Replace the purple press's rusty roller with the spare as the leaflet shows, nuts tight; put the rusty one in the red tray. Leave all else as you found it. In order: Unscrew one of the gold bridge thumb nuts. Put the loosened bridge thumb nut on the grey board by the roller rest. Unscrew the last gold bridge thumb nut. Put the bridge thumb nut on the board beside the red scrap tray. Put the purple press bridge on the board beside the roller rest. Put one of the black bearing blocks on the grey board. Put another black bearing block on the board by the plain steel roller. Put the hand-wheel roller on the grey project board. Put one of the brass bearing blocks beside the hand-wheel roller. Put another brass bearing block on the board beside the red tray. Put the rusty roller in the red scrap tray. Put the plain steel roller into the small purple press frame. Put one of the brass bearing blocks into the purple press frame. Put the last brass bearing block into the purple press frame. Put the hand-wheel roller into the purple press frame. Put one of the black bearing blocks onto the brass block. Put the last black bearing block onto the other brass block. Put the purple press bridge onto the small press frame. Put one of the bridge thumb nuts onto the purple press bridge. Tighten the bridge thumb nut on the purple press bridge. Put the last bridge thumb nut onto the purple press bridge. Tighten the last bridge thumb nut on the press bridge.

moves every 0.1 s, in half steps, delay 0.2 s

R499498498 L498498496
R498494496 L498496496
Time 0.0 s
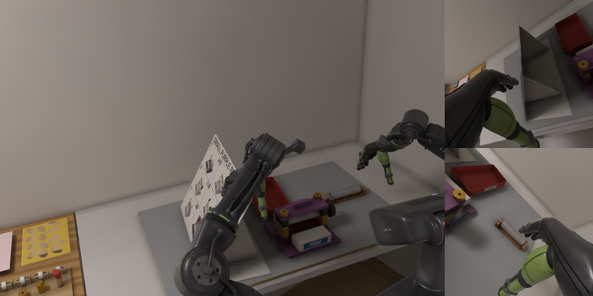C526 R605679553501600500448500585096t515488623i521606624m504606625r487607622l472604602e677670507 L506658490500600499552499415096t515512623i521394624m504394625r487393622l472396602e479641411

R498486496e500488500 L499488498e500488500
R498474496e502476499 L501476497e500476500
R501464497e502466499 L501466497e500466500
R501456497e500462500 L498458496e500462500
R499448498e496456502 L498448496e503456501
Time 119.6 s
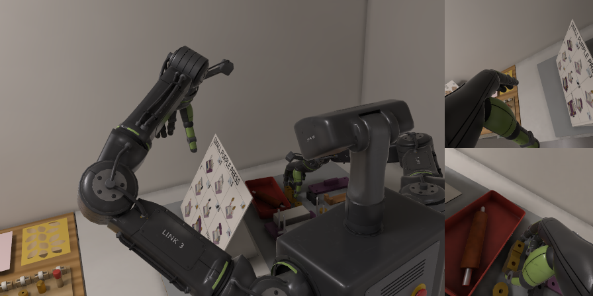C526 R546713591480598493466500594034t515514624i515581626m506543574r490540566l479539559e622646524 L467608487500600499557499418096t515512623i521394624m504394625r487393622l472396602e446592407

Rt500516498i501485498m501500497r500500497
R500492496m500500497r500500497l501501498
R500488496i501485498m500500497r500500497l501501498
R499484498t501515498m500500497r500500497l500501498
R498476496
R496454482m500500497r500501497l500500498
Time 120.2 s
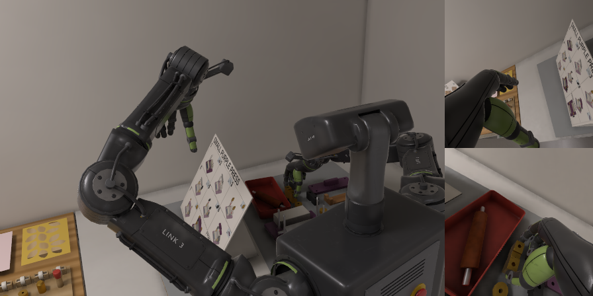C526 R547713591480598493466500594032t514514624i515580625m506543568r490540561l479540555e622646524 L467608487500600499557499418096t515512623i521394624m504394625r487393622l472396602e446592407

R492432464
R485428441m500500497l500501498e523466493
R481438421
R479444413m500501498r500501499
R478448411499498498500
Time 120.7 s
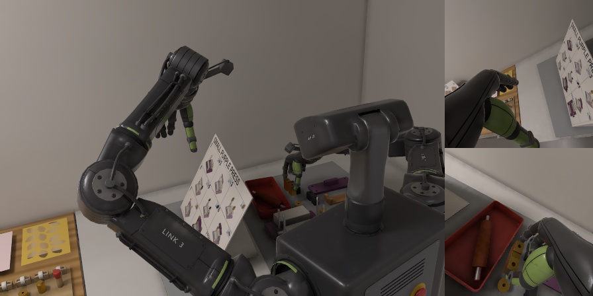C526 R545701584480598493466499594032t514514624i515579625m506543564r490541557l479541552e626641522 L467608487500600499557499418096t515512623i521394624m504394625r487393622l472396602e446592406

R478448411
R479450408t502515498m500501500r499501499l500500499
R478454406
R477462405
R475476404
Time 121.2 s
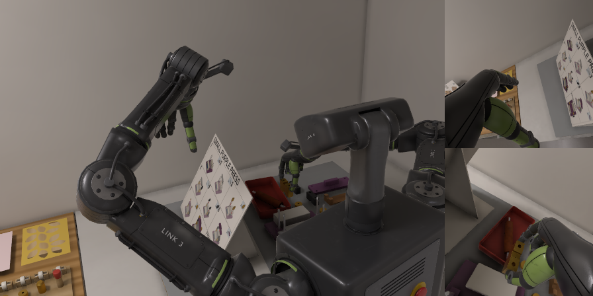C526 R539687560480598493465499594033t514514624i515579625m506545563r490542556l478542551e631636520 L467608487500600499557499418096t515512623i521394624m504394625r487393622l472396602e446591406

R476490405
R480500419
R485504441
R494502468
Re498492501
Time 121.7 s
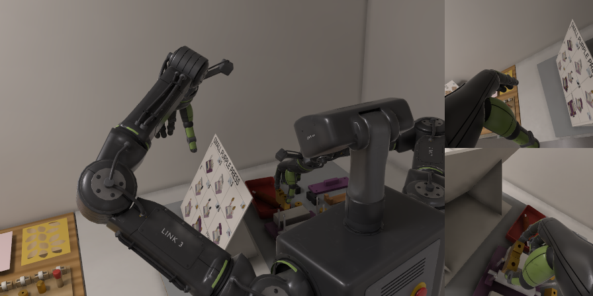C526 R532682536480598493465499594033t515514624i515579625m506545563r490542556l478542551e628634521 L467608487500600499557499418096t515512623i521394624m504394625r487393622l472396602e446591406

hold
hold
R499498498
R497500499498500501500
R498500501498502501500
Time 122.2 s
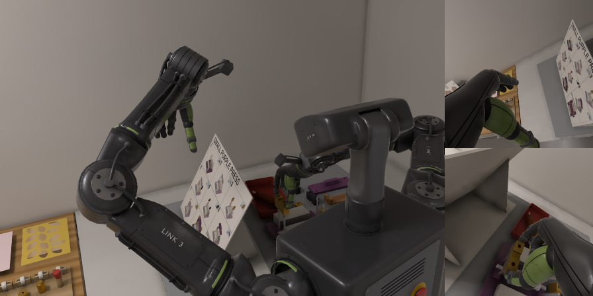C526 R532683532480598493465500594033t515514624i515579625m506545563r490542556l478542551e626633522 L467608487500600499557499418096t515512623i521394624m504394625r487393622l472396602e446591406

R498502501
R499504498
R500506496
R501506497
R501504497
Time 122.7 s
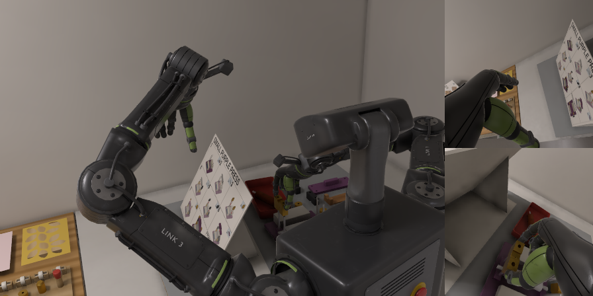C526 R531685533480598492466501594033t515514624i515579625m506545563r490542556l478542551e626634522 L467608487500600499557499418096t515512623i521394624m504394625r487393622l472396602e446591406

R499504498
hold
R501498497
hold
hold
